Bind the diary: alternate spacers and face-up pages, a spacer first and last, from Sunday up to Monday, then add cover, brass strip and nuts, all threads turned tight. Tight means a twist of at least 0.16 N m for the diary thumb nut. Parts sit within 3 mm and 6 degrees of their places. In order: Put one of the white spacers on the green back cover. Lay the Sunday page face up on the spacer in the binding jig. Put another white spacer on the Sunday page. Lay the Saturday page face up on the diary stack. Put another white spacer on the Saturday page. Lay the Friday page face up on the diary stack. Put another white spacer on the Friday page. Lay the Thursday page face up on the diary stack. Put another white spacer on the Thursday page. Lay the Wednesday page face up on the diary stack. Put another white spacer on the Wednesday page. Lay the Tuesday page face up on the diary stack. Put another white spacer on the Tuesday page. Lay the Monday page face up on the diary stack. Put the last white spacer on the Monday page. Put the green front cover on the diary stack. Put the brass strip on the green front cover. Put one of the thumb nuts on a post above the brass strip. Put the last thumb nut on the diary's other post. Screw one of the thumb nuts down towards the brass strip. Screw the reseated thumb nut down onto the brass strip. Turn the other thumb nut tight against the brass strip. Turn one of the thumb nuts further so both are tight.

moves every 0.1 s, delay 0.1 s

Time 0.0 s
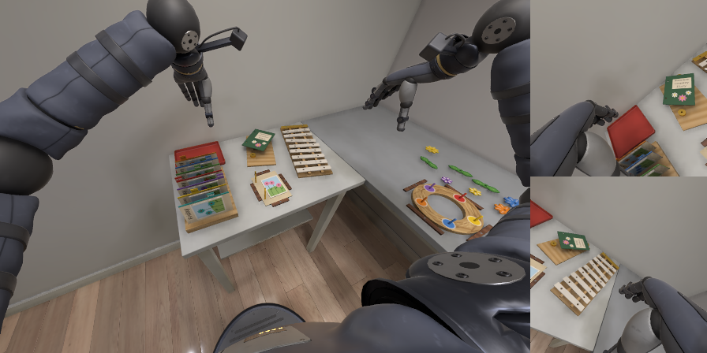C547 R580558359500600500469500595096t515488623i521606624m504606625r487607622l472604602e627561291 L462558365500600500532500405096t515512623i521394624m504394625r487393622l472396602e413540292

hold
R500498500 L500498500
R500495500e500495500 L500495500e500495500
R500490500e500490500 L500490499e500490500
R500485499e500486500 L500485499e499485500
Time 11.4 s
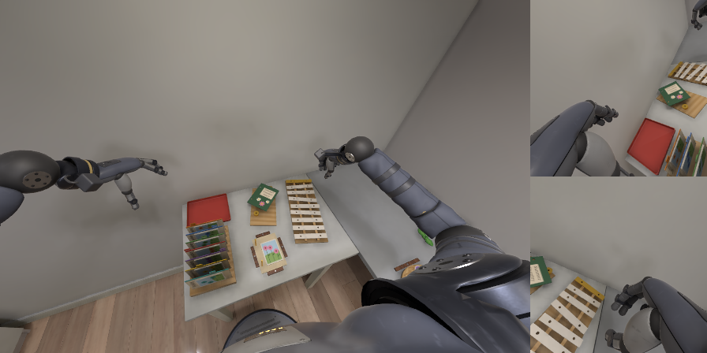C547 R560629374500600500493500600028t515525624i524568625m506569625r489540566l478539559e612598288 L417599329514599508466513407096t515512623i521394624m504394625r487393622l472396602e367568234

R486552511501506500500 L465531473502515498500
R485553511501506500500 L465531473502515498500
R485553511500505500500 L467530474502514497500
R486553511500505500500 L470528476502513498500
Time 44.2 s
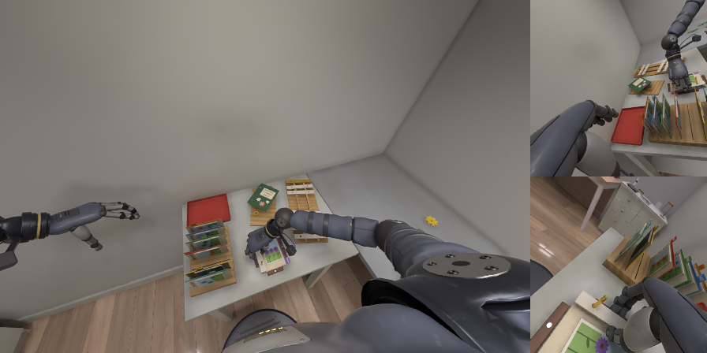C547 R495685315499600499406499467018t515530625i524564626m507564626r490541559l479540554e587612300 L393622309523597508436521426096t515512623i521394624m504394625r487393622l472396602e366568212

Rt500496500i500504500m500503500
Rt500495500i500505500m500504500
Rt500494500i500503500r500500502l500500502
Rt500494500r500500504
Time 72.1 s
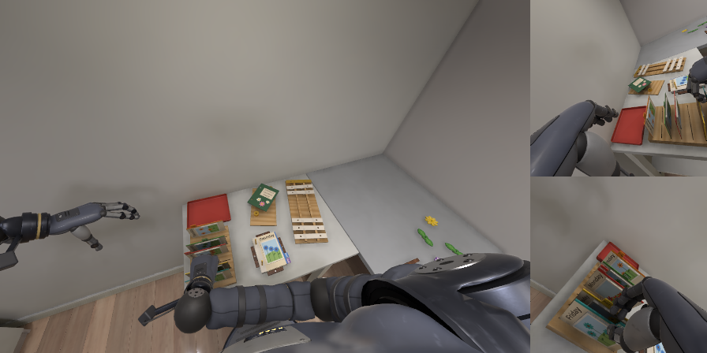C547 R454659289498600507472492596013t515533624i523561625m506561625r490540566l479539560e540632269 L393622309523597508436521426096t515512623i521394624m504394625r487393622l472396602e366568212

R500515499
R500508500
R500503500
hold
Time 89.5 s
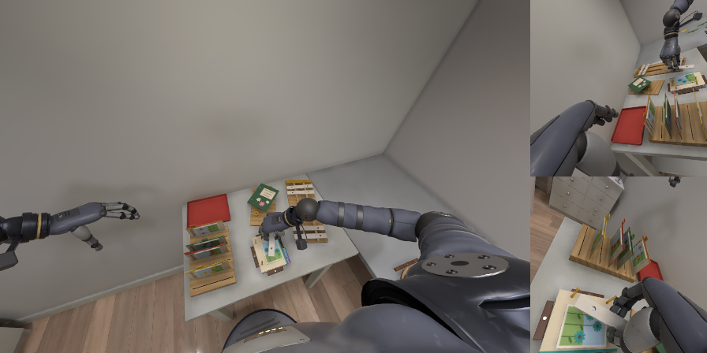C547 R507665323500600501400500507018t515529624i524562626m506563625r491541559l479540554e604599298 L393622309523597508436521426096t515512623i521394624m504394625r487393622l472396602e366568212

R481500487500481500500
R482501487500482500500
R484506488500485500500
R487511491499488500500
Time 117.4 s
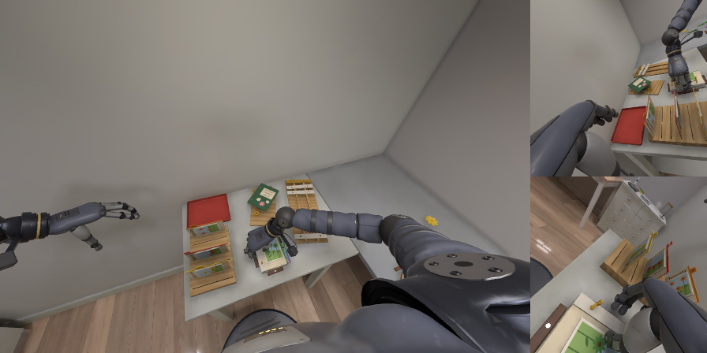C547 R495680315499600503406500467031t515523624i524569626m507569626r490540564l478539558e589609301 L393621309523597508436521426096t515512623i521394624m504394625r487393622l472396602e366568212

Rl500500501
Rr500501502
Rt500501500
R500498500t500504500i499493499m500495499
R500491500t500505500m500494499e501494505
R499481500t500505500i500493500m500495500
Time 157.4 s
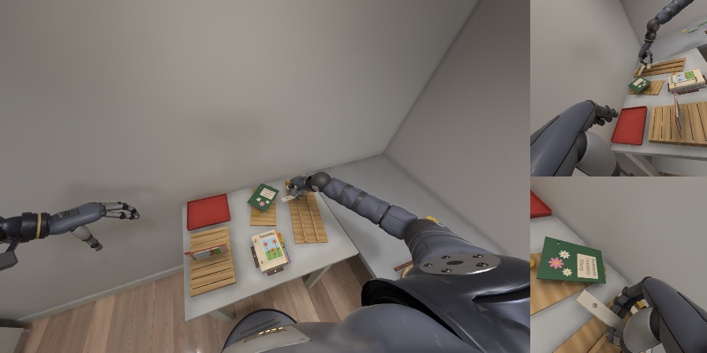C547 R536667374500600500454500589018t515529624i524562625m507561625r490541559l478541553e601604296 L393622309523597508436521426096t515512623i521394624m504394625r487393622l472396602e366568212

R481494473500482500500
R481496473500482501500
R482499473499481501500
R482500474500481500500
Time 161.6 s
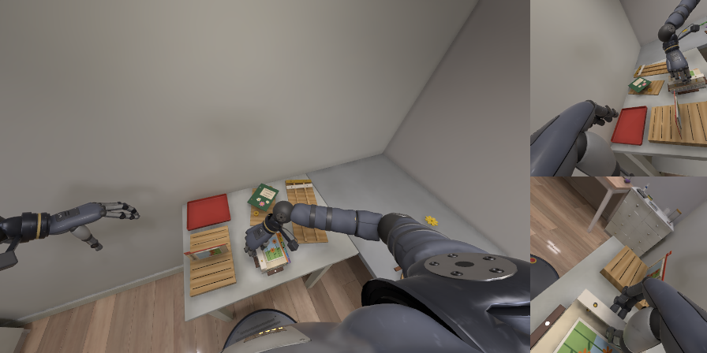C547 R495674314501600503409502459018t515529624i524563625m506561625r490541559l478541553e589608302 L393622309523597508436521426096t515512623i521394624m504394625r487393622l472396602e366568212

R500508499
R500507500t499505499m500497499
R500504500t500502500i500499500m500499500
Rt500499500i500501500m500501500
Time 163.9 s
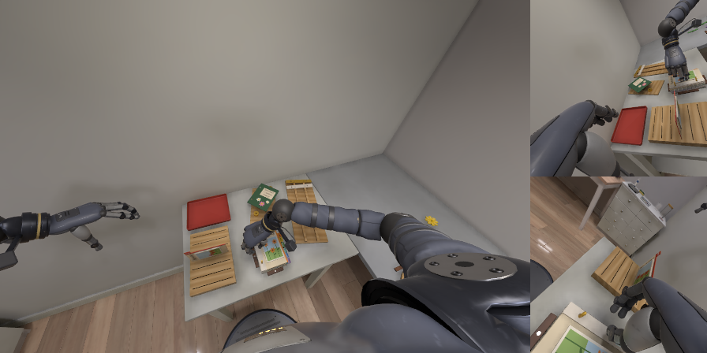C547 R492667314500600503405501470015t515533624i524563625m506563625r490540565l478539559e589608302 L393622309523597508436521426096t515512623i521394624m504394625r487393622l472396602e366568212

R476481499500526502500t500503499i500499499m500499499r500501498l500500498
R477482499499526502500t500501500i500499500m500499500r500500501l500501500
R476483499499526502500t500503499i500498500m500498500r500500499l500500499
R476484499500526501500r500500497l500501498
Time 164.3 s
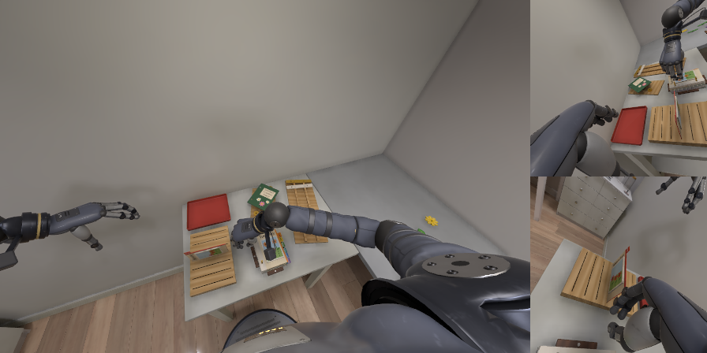C547 R482658314499600503400499506009t515536623i524560625m506561624r490541564l479539558e585613299 L393622309523597508436521426096t515512623i521394624m504394625r487393622l472396602e366568212

R476486499500527501500t500497501i500501501m500501501r500500501l500500501
R475489499501527502500
R474492499501526502500i500501500r500500502l500500502
R474494498501525501500r500500501l500500501
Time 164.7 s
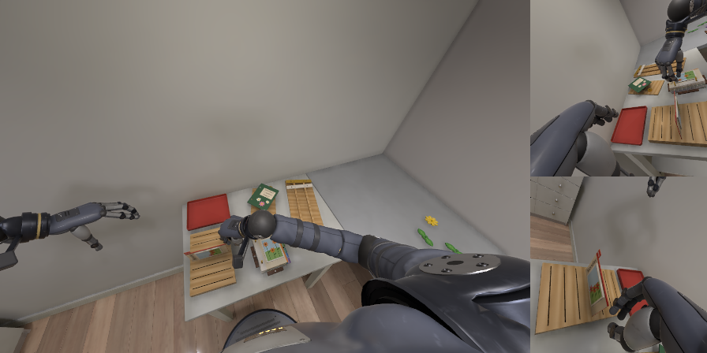C547 R472652314498600503410497544011t515534624i524561626m506560625r490540565l479539559e572622292 L393622309523597508436521426096t515512623i521394624m504394625r487393622l472396602e366568212

R474496498501526501500e457514482
R473499499501526501500e456510481
R473500500501526501500e455507480
R473501499501526501500
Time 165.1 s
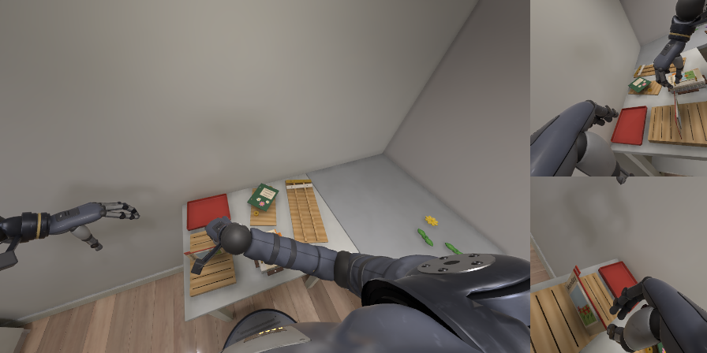C547 R461651313497600504433495575012t515533624i524560625m506561625r490540566l478539560e555629283 L393622309523597508436521426096t515512623i521394624m504394625r487393622l472396602e366568212

R473501498501525501500e456500485
R475501498501522501500e462494498
R483505499501516501500e476493508
R491510500501510501500e489494510
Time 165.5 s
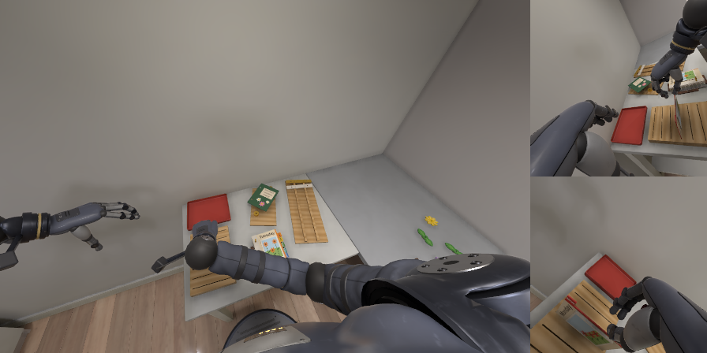C547 R449651313498600506465494593012t515533624i524560625m506561625r490540566l478539560e536629278 L393622309523597508436521426096t515512623i521394624m504394625r487393622l472396602e366568212

R497508501e496497507
R500503501500501500500
hold
hold
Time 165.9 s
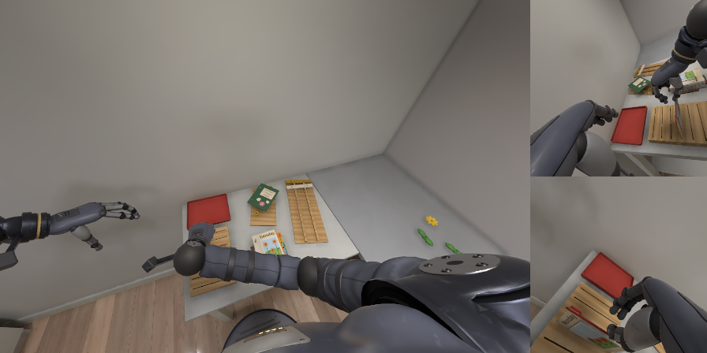C547 R447654313498600507474493596012t515533624i524560625m506561625r490540566l478539560e533627281 L393622309523597508436521426096t515512623i521394624m504394625r487393622l472396602e366568212

R500502496502499500500e504500502
R502505494504499501500e507500504
R503510493506499502500e510500505
R503513493506500502500e509501502
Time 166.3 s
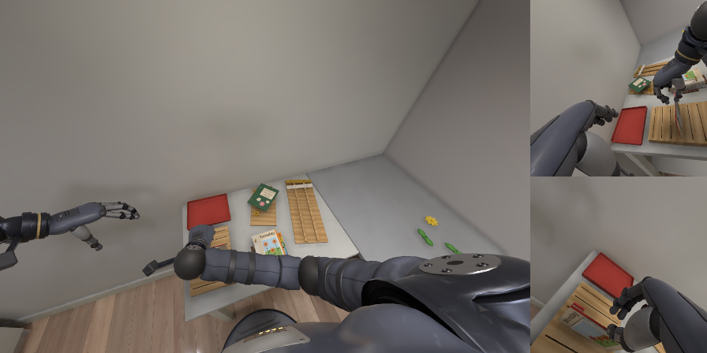C547 R447655312497599510473490596012t515533624i524560625m506561625r490540566l478539560e535627282 L393622309523597508436521426096t515512623i521394624m504394625r487393622l472396602e366568212

R503516495504500501500
R501517498
R500516501
R499513502
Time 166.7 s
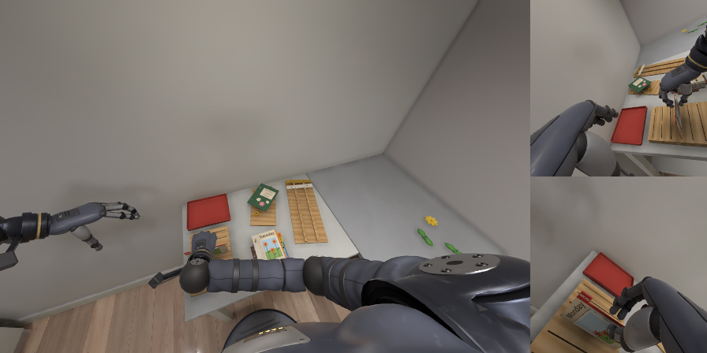C547 R448662310496599516473483595012t515533624i524560625m506561625r490540566l478539560e537628281 L393622309523597508436521426096t515512623i521394624m504394625r487393622l472396602e366568212

R500508501
hold
hold
Rt500504500i500496500m500495500
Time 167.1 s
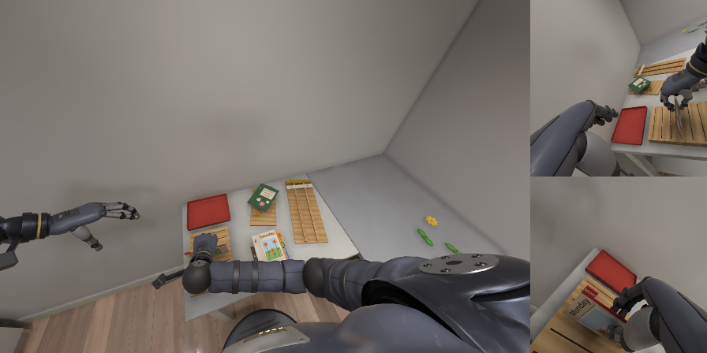C547 R447665310496599516473484595012t515533624i524560625m506561625r490540566l478539560e538628281 L393622309523597508436521426096t515512623i521394624m504394625r487393622l472396602e366568212

Rt500505500
Rt500505500i500495500m500494500
Rt500505500i500495500m500494500
Rt499500500i500495500m500499500
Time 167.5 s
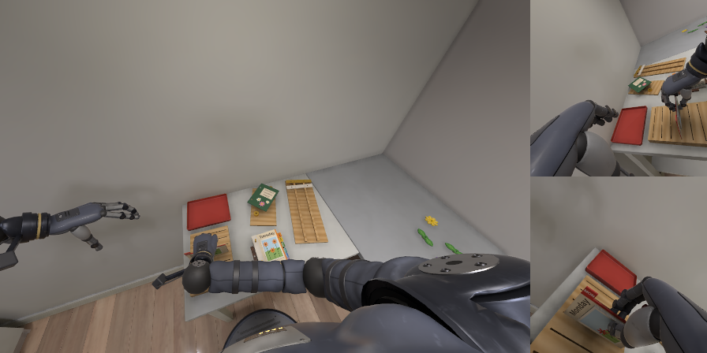C547 R447665310496599516473484595004t515537625i524556625m506556626r490540566l478539560e538628281 L393622309523597508436521426096t515512623i521394624m504394625r487393622l472396602e366568212

Rt500505498i499499499m500498498
Rt501514495i498496498m500495497r500500498l501500498
Rt502521492i498493497m499491496r500500497
Rt502520492i498491496m499490495l501500497
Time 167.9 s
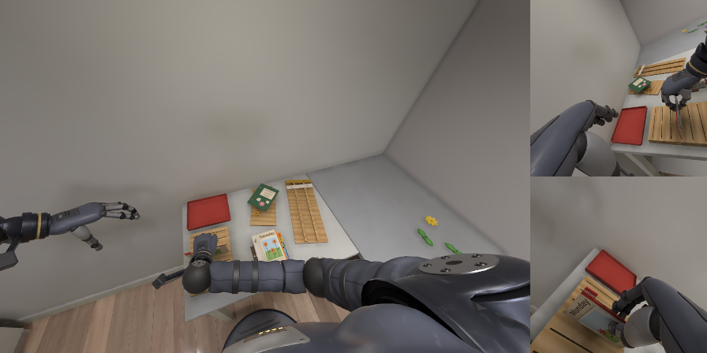C547 R447665310496599516473484595001t515538624i523555625m506555626r490540565l479539559e538628281 L393622309523597508436521426096t515512623i521394624m504394625r487393622l472396602e366568212

Ri498490496m499489495r500500497
Rr500500497l500500498
Rr500500497l500500498
Rr500500497l500500498
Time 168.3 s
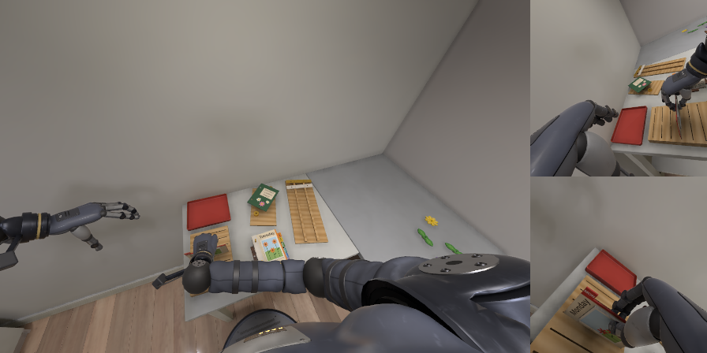C547 R447665310496599516473484595000t515539624i523555625m506554626r490540561l479540556e538628281 L393622309523597508436521426096t515512623i521394624m504394625r487393622l472396602e366568212

R500499500
R500491499r500501497l500501498
R501481499
R507468499499500502500e505498507
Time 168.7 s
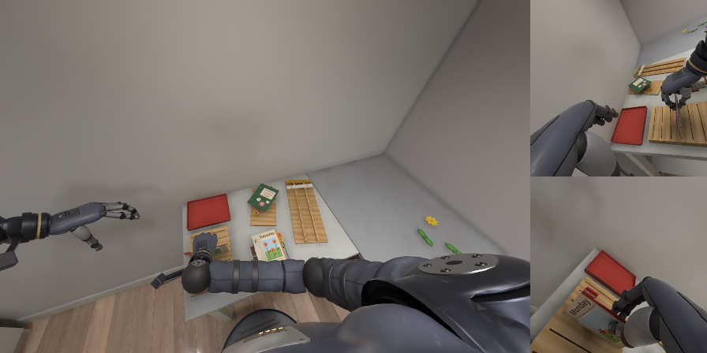C547 R448663310496599516473484595000t515539624i523555625m506554626r491541558l479540553e538628281 L393622309523597508436521426096t515512623i521394624m504394625r487393622l472396602e366568212

R513458499499499504500r499501499l500501498e511499510
R520453501498499506500e517499510
R525453503497499508500e520500508
R529457504497503509500r500502499e521500505
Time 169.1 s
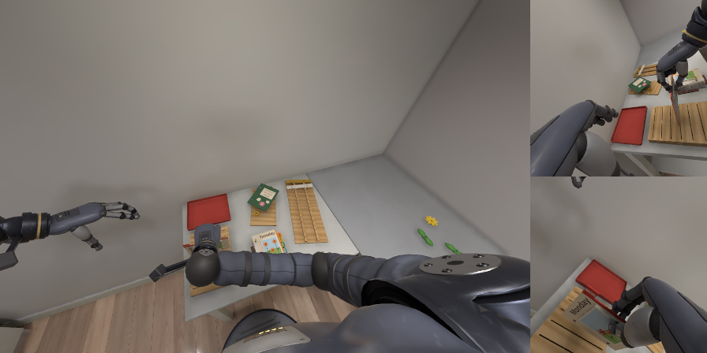C547 R454645310488598513473484595000t515539624i523555625m506554626r490542557l478541551e542628284 L393622309523597508436521426096t515512623i521394624m504394625r487393622l472396602e366569212

R531464504496507510500
R529477504494513510500
R528491505492517509500
R527500505492520509500
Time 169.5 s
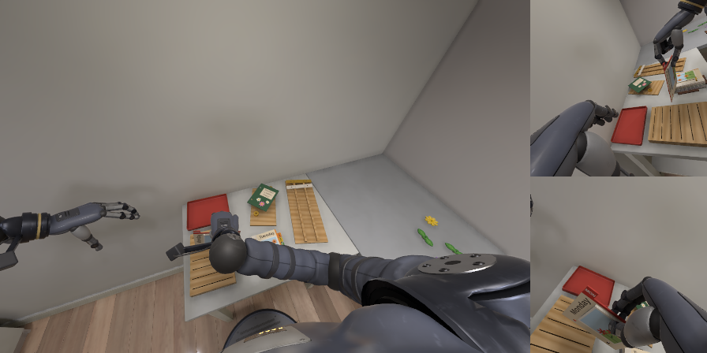C547 R466632312475596509488488599000t515539624i523555625m506554626r490543556l478541551e550629284 L393622309523597508436521426096t515512623i521394624m504394625r487393622l472396602e366568212

R526503506492520508500
R525504506491520508500e509505484
R525505505490520508500
R525506505489519508500
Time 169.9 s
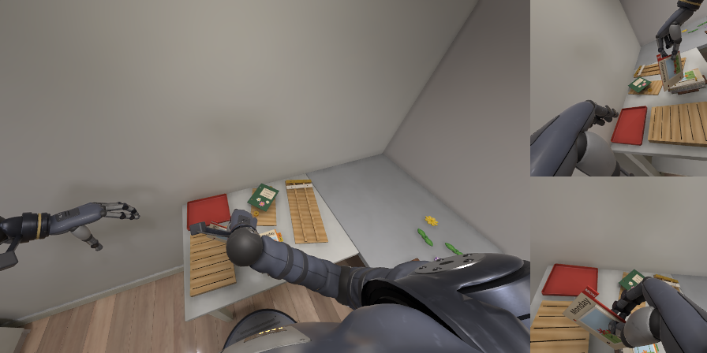C547 R476633314465593505518501598000t515539624i523555625m506554626r490543556l478541551e555631276 L393622309523597508436521426096t515512623i521394624m504394625r487393622l472396602e366568212

R524508505488518507500
R523509505486517507500
R523510505485516507500
R523512505485515507500e507501489
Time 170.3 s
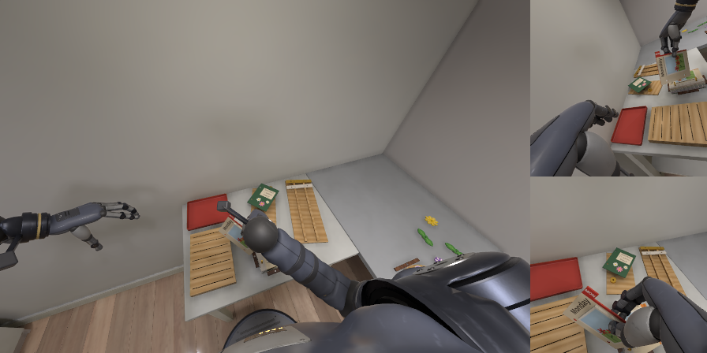C547 R486636316455589498542523588000t515539624i523555625m506554626r490543556l478541551e558633268 L393622309523597508436521426096t515512623i521394624m504394625r487393622l472396602e366568212

R522513506484515507500e514499499
R523514506484514508500e520497505
R523515506483513509500e520498500
R522516505483512510500e521497497
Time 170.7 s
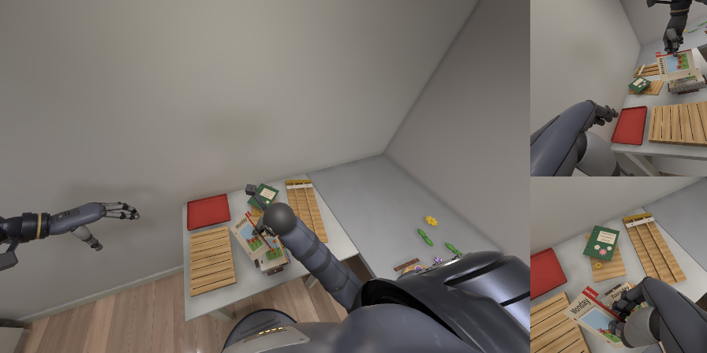C547 R496642318443581488554548569000t515539624i523555625m506554626r490543556l478541551e563633265 L393622309523597508436521426096t515512623i521394624m504394625r487393622l472396602e366568212

R522517504483510511500e520497493
R521518505483509512500e515499488
R521520505483507513500
R519520504484506515500
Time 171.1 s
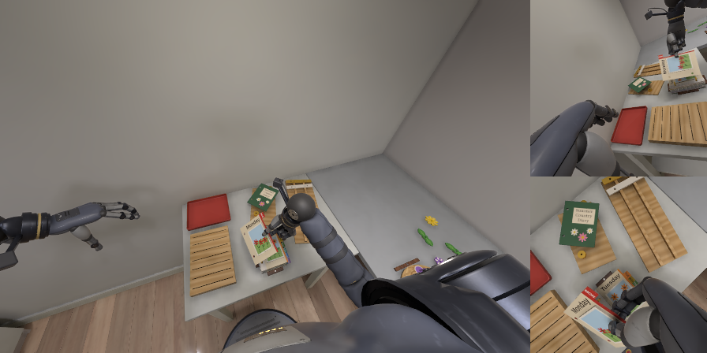C547 R504648320428566479553572545000t515539624i523555625m506554626r490543556l478541551e571632262 L393622309523597508436521426096t515512623i521394624m504394625r487393622l472396602e366568212

R519521504484505516500
R518522504484503516500
R517523504485503517500
R516522503486503516500
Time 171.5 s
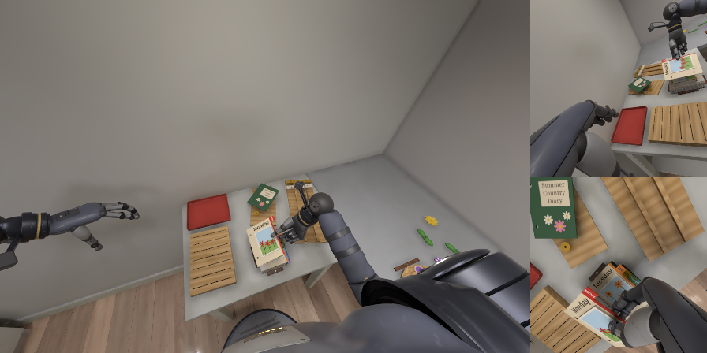C547 R512657321414541470535591522000t515539624i523555625m506554626r490543556l478541551e574632257 L393622309523597508436521426096t515512623i521394624m504394625r487393622l472396602e366568212

R514521503488502514500
R509520502492501508500
R504518500496501503500
R501510500
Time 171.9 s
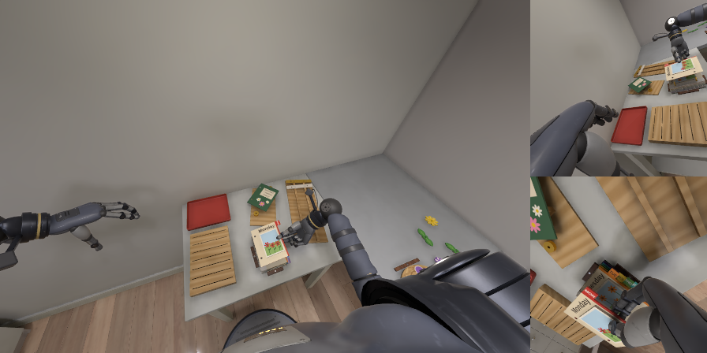C547 R516665322407520468519598507000t515539624i523555625m506554626r490543556l478541551e574632256 L393622309523597508436521426096t515512623i521394624m504394625r487393622l472396602e366568212

R500503500500500500500
R500500500
hold
hold
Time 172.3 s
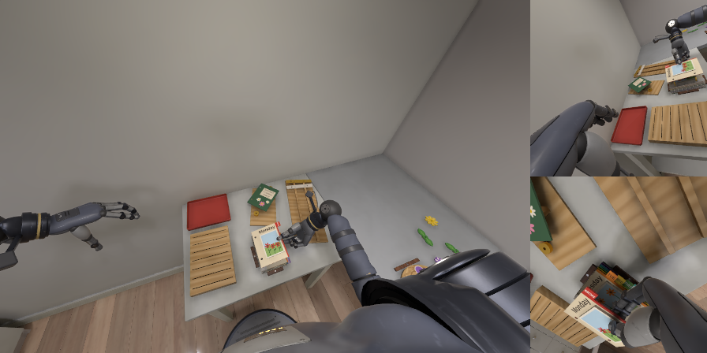C547 R516667322407520468519598506000t515539624i523555625m506554626r490543556l478541551e574632256 L393622309523597508436521426096t515512623i521394624m504394625r487393622l472396602e366568212

R500503500501500501500
R500506500
R500508500501500501500
R500508500501499501500
R500508500501499501500
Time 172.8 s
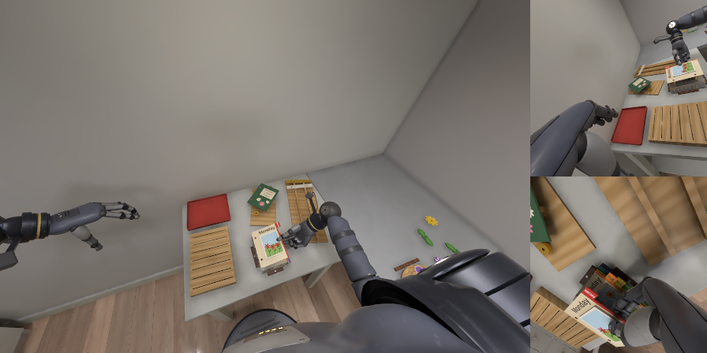C547 R516669322407519469518598507000t515539624i523555625m506554626r490543556l478541551e574632256 L393622309523597508436521426096t515512623i521394624m504394625r487393622l472396602e366568212

R500507501501500501500
R500506500
R500506500
hold
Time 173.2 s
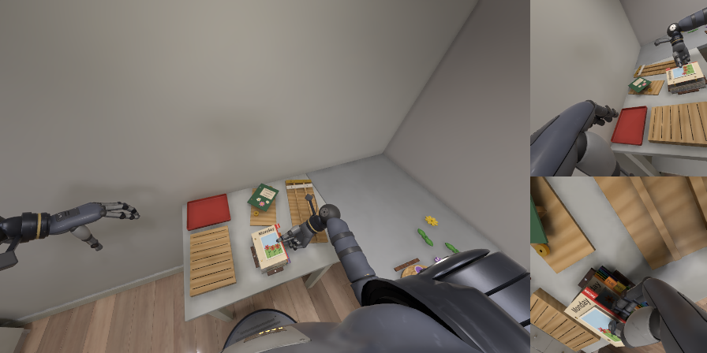C547 R516672322407518468516598509000t515539624i523555625m506554626r490543556l478541551e573632256 L393622309523597508436521426096t515512623i521394624m504394625r487393622l472396602e366568212

R500501500
hold
hold
R500502500501500498500t500515494i499493497m500491495
